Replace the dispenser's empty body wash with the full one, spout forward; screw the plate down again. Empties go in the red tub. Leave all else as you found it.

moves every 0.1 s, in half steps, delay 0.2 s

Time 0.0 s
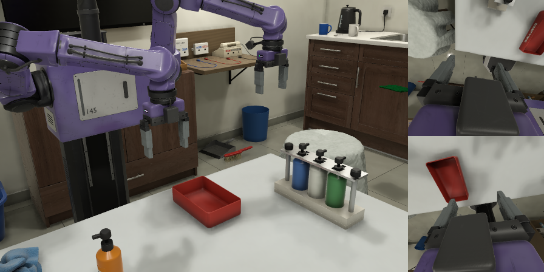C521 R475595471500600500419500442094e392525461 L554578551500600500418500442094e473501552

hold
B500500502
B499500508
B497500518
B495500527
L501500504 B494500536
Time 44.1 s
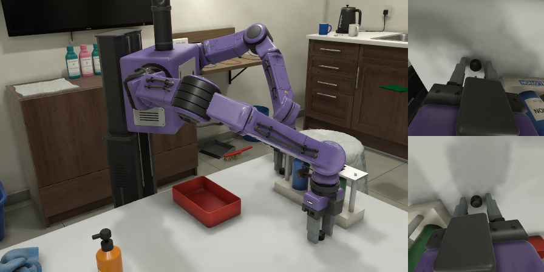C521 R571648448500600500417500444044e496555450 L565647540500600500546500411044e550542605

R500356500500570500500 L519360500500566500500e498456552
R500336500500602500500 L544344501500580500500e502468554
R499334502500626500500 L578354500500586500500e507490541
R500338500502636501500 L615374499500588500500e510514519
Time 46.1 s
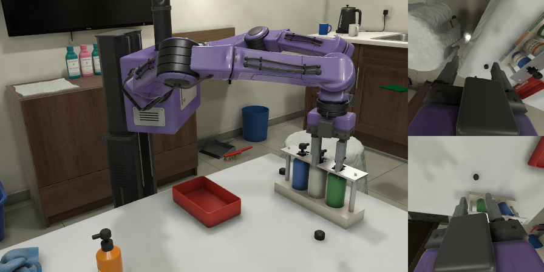C521 R571599448500600500417500556044e487535451 L603601540500600500445500417076e551544606

R497498497 L499500497 B500500458
B500500443
R493500495 L496500494 B500500434
B500500431
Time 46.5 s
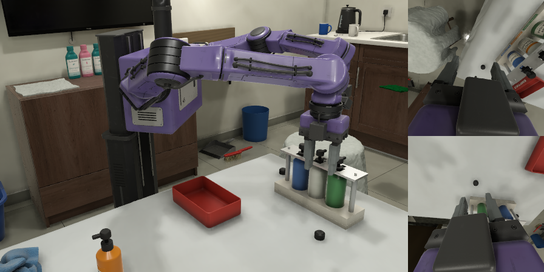C521 R563598442500600500421500561044e480535449 L600601531500600500440500420076e553544600

B500500433
B500500440
B500500451
B500500467
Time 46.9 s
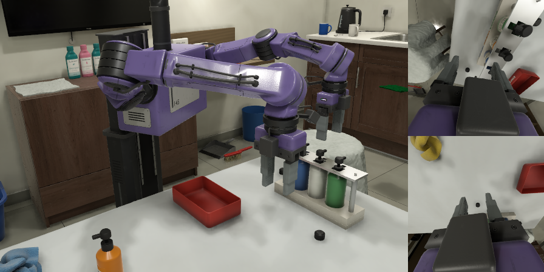C521 R534598422500600500434500575044e454535447 L588601502500600500425500434076e556544580

R504498501 L503500503 B500500484
R508498503 L505500504
hold
hold
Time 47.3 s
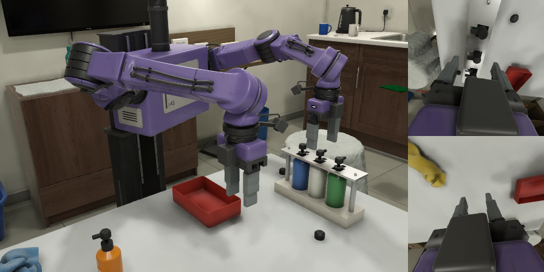C521 R517598414501600500442500582044e440535447 L580601488500600500419500442076e556544569

R498500499
hold
hold
hold
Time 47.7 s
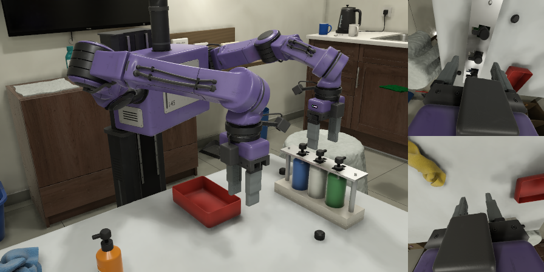C521 R518598415500600500442500582044e441535447 L581601489500600500419500442076e556544569

L502516501
L499536502
L499558502
L501570503
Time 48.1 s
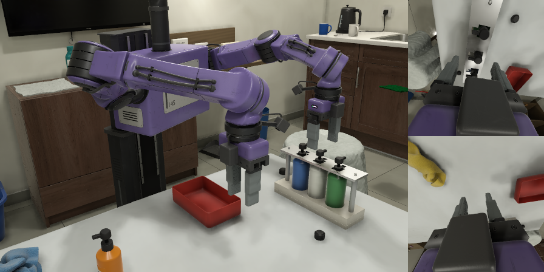C521 R518598415500600500442500582044e441535447 L581601489500600500419500442076e556544569

L501570503
L501560503
L500540500
hold
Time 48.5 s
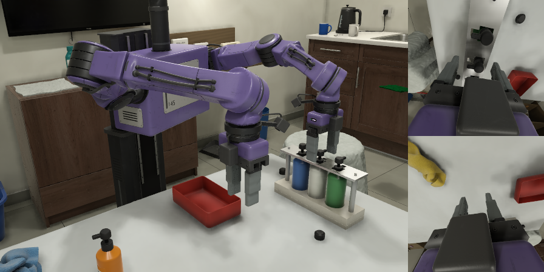C521 R518598415500600500442500582044e441535447 L581612489500600500419500442076e557548569

hold
L500500500500500500460
L500500500500500500460
L500500500500500500460
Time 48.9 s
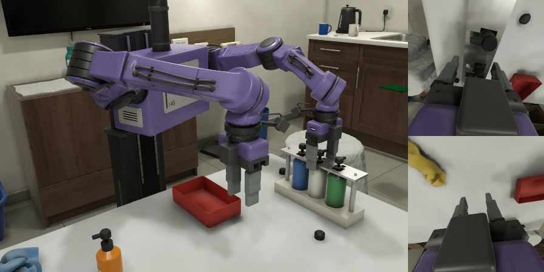C521 R518598415500600500442500582044e441535447 L581617489500600500419500442076e557550569

L500500500500500500490
L500500500500500500490
L500500500500500500490
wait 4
R510500512 L499482502
R523500530 L499464502
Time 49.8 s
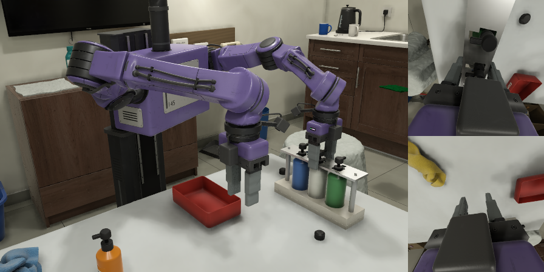C521 R518598415500600500442500582044e441535447 L581617489500600500419500442058e557550569

R549500560 L500438500e498480506
R571498587 L501424503
R591498609 L500416513
R600500623 L497420531
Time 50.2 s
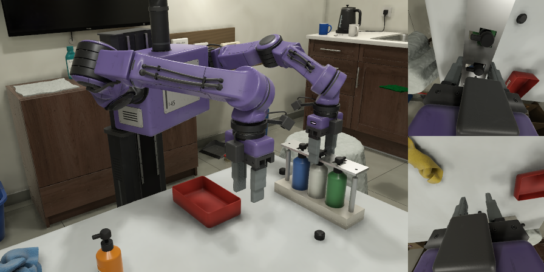C521 R523598420500600500442500582044e443534448 L581611489500600500419500442058e557548569

R605498629 L490438569
R606498631 L484462611
R608498632 L479484648e557444656
R608498632 L476496668e551460673
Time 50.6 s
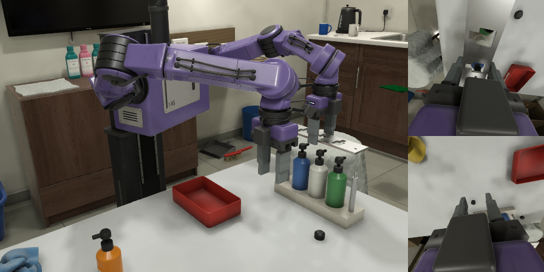C521 R539598440500600500442500582044e455532452 L580599495500600500419500442058e559541574

R609498630 L475502676e537474677
R607498629 L473504675e523486674
R607500629 L473506671
R605500627 L473506658
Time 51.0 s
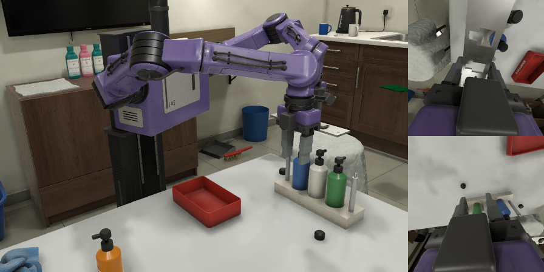C521 R557598461500600500442500582044e471532460 L577598522501600499419500442058e567533601

R598506618 L478504628
R584512602 L484504592
R558522570 L490502552
R533528537
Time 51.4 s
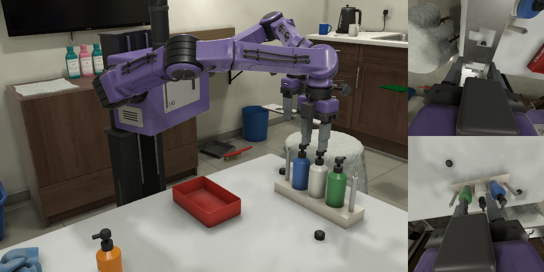C521 R574598481499600500442500582044e488536475 L573599546500600499419500442058e568532627

R514522514
hold
hold
R500500500 L499498502
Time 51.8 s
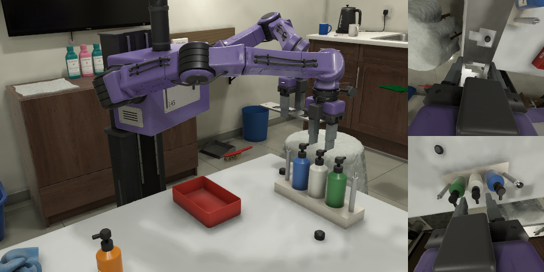C521 R579603488500600500442500582044e496542483 L572599550500600500419500442058e567533633

hold
hold
hold
R498512499
R496526499
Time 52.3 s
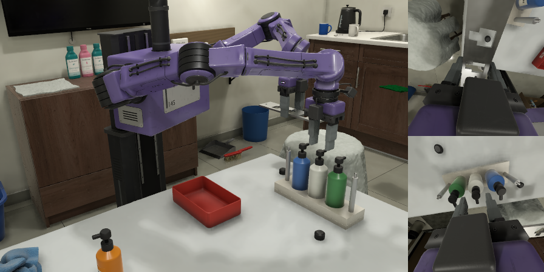C521 R580603488500600500442500582044e496542483 L572599551500600500419500442058e567533633

R496544499
R497556497
R497556497
R498548499
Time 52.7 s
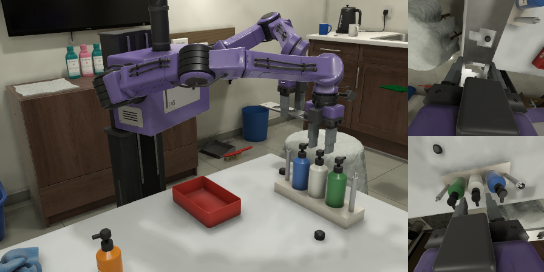C521 R579606488500600500442500582044e496543482 L572599551500600500419500442058e567533633

R498530499
hold
R500504500
R500502500500498500460
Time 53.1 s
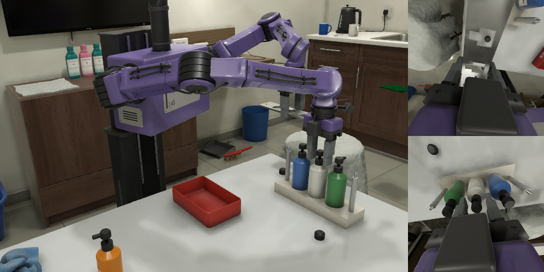C521 R579614488500600500442500582044e496547481 L572599551500600500419500442058e567533634

R499500502500498500460
R500500500500500500477
hold
hold
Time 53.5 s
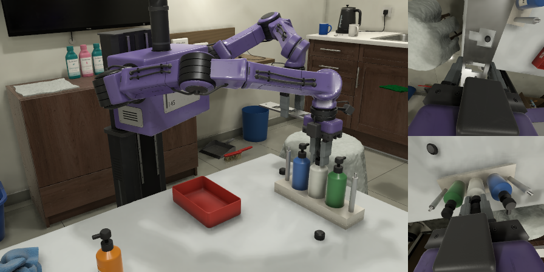C521 R579615488500600500442500581022e496547481 L572599551500600500419500442058e567533633

hold
R500492500
R500484500
R500472500
R497462501500500500500
R497460501
R497458501
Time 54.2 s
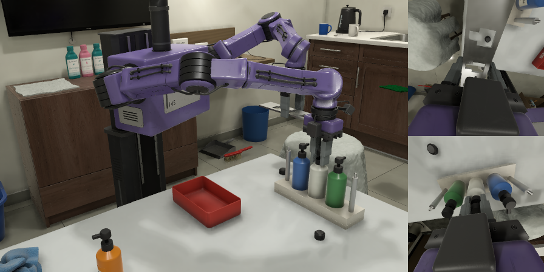C521 R579613488500600500442500581022e496546481 L572599550500600500419500442058e567533633

hold
hold
hold
R500500500
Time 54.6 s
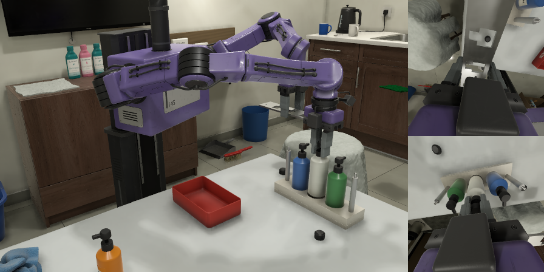C521 R579607488500600500442500581022e496544482 L572599551500600500419500442058e567533633

hold
hold
R494482498500512500500
R484468490500526500500
R454460469500550500500
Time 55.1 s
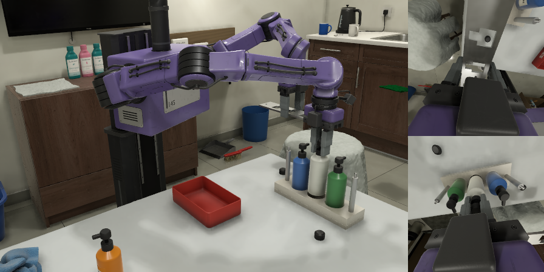C521 R579607488500600500442500581022e495543482 L572599551500600500419500442058e567533633

R414464450500570500500
R372472443500588500500e385430399
R338480453502600501500e360432397
R320486476502604501500
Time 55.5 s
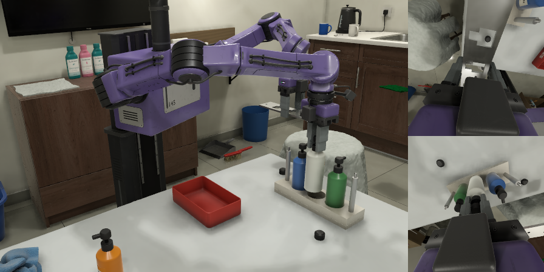C521 R573602484500600499462501592022e490538476 L572599551500600500419500442058e567533634

R312490497501606503500
R310492509501604503500
R311496513501604503500
R319498512501600503500
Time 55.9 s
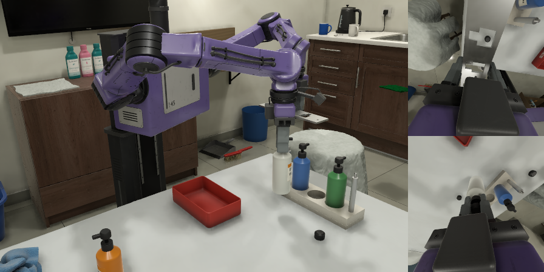C521 R547599478501600500517500598022e466528459 L572599551500600500419500442058e567534634

R336504514501594503500
R380514510501576503500
R423522508501556503500
R463520504501532504500
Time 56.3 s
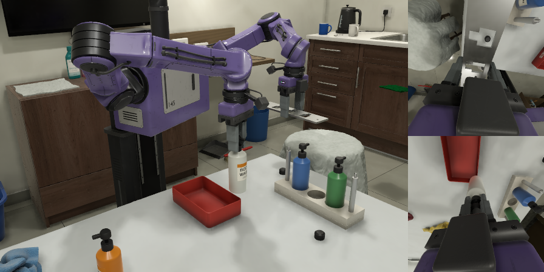C521 R517599480501600500568499573022e439526452 L572599551500600500419500442058e567534634

hold
hold
R497500501500502500500
hold
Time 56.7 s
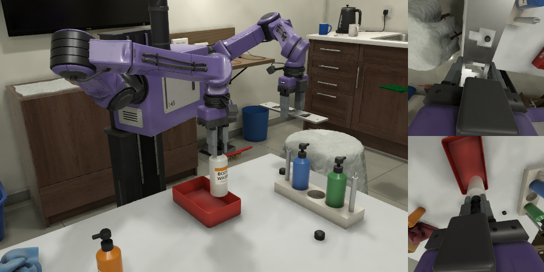C521 R507602481500600500584500555022e431529450 L572599551500600500419500442058e567534634

R500500500
hold
R500510500
R500526500
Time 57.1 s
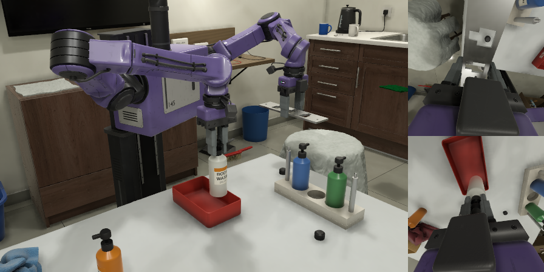C521 R507602481500600500584500554022e431529450 L572599551500600500419500442058e567534634

R500548500
R500572500
R500576500
R499564502
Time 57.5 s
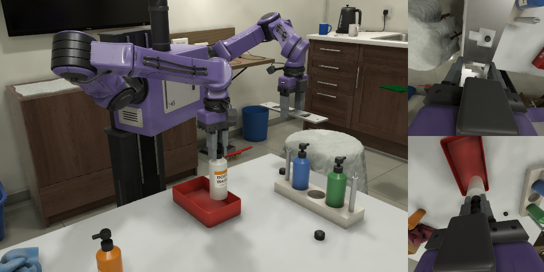C521 R507605481500600500584500554022e432530449 L572599551500600500419500442058e567534634

R499540502
R497520501
hold
hold
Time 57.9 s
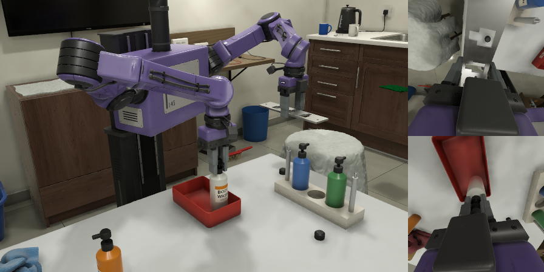C521 R507616481499600500584500554022e436533448 L572599551500600500419500442058e567534634

hold
R500496500
hold
hold
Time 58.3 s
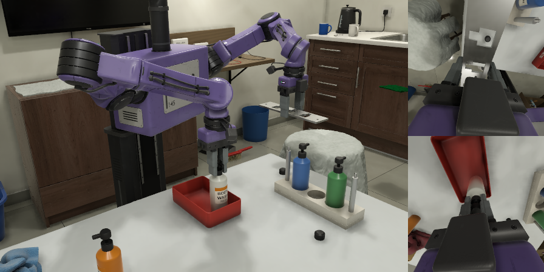C521 R507617481500600500584500554022e436533448 L572599551500600500419500442058e567534634

hold
hold
R500494500
hold
hold
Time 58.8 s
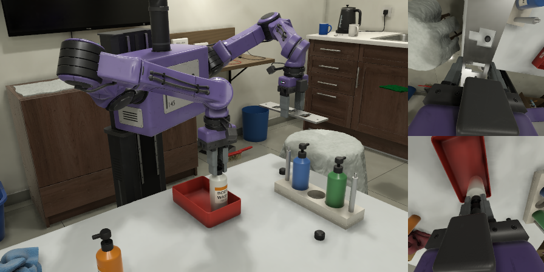C521 R507616481500600500584500554022e436533448 L572599551500600500419500442058e567534634

hold
hold
R500506500500500500522
hold
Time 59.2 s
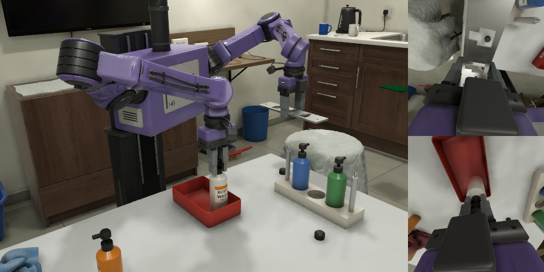C521 R507616481500600500584500554022e435533448 L572599551500600500419500442058e567534634

hold
hold
hold
R498488499500506500500
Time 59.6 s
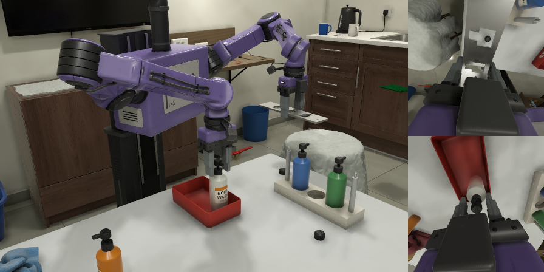C521 R507617481500600500584500554044e436533448 L572599551500600500419500442058e567534634

R498474499501512498500
R499444497499526497500
R494418492500538500500
R475412468500550500500
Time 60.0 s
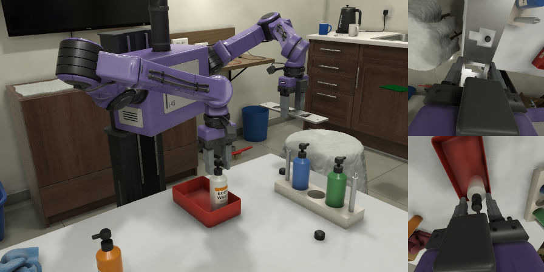C521 R507614481500600500586500551044e435533448 L572599551500600500419500442058e567534634

R451424436500560500500
R425452401500566500500
R406476377500570500500e370592494
R397494366501570503500e370634494
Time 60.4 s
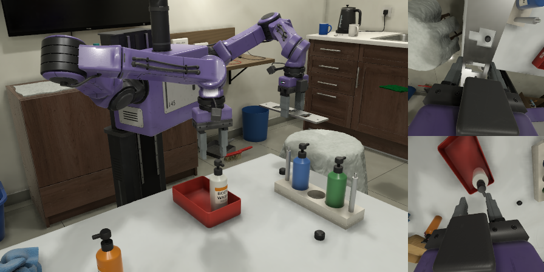C521 R501600472501600500598499520044e421533449 L572599551500600500419500442058e567534634

R392502362501570503500e387662502
R390506361501570503500
R388506360499570504500
R388504360499570504500
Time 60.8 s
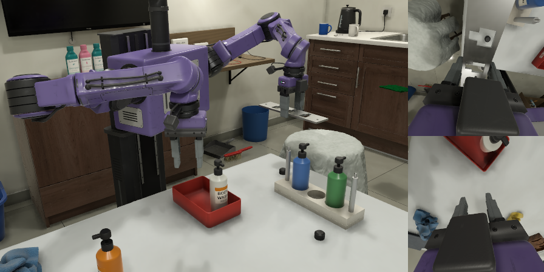C521 R487599453502600501599498486044e405550448 L572599551500600500419500442058e567534634

R389504358499570504500e454574533
R389504358499570502500e464550530
R387506358499570504500
R395510367499568504500
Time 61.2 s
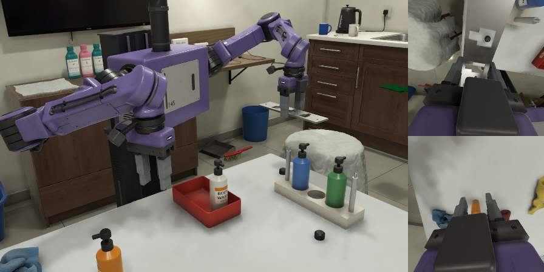C521 R470599430502600501586499449044e394571453 L572599551500600500419500442058e567534634

R406516382499564504500
R433526414499552502500
R459534449499538502500
R480530478
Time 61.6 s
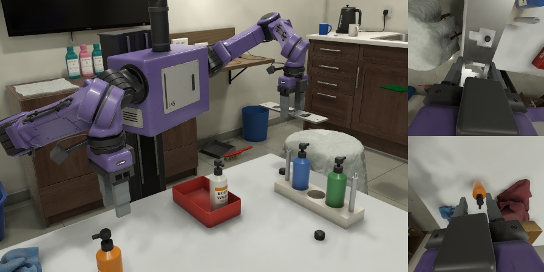C521 R452601408501600501558500419044e390575456 L572599551500600500419500442058e567534634

hold
R499508497
hold
hold
